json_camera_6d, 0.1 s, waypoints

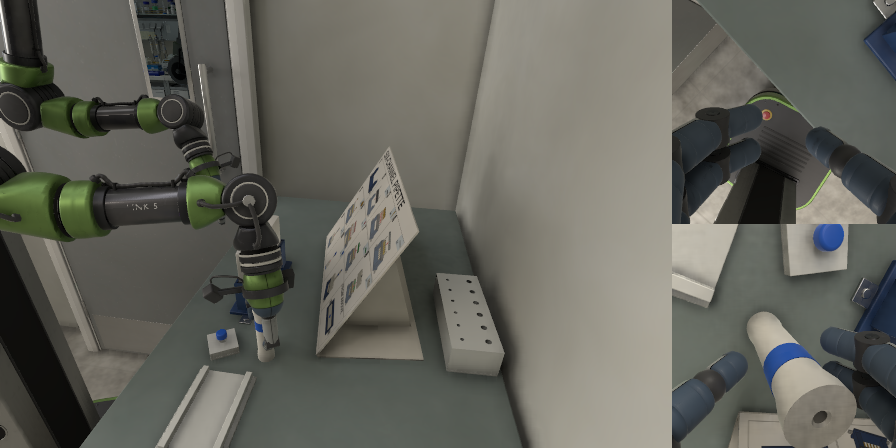R -123 173 642, -13 71 69, -36 -68 64, 44, tips 0 -31 146, 12 30 146, -12 30 146. L -282 -23 902, 6 80 60, 55 47 -69, 26, tips 0 22 145, 12 -21 147, -12 -21 147. Base. Camera 533, 2 -88 -47
{"right": {"position": [-0.123, 0.173, 0.642], "rotation": [-0.923, 0.166, -0.347, -0.361, -0.683, 0.635], "gripper": 0.044, "thumb": [0.000, -0.031, 0.146], "index": [0.012, 0.030, 0.146], "middle": [-0.012, 0.030, 0.146]}, "left": {"position": [-0.282, -0.023, 0.902], "rotation": [0.834, -0.368, 0.410, 0.548, 0.473, -0.690], "gripper": 0.026, "thumb": [0.000, 0.022, 0.145], "index": [0.012, -0.021, 0.147], "middle": [-0.012, -0.021, 0.147]}, "base": [0.000, 0.000, 0.000]}

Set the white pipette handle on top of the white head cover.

{"right": {"position": [-0.123, 0.174, 0.642], "rotation": [-0.923, 0.166, -0.346, -0.361, -0.683, 0.635], "gripper": 0.044, "thumb": [0.000, -0.031, 0.145], "index": [0.012, 0.031, 0.146], "middle": [-0.012, 0.030, 0.146]}, "left": {"position": [-0.281, -0.023, 0.903], "rotation": [0.834, -0.368, 0.410, 0.548, 0.473, -0.690], "gripper": 0.026, "thumb": [0.000, 0.022, 0.145], "index": [0.012, -0.022, 0.147], "middle": [-0.012, -0.022, 0.147]}, "base": [0.000, 0.000, 0.000]}
